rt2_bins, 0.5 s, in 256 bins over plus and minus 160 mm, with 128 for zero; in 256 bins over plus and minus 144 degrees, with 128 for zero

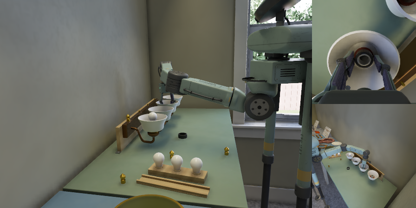R 574 -503 122, 0 0 -100, 96 29 0, 55. Base. Camera 645 953 454, 0 -98 -21, -100 1 -5

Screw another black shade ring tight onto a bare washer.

0 128 128 127 128 128 181 138 128 128 128
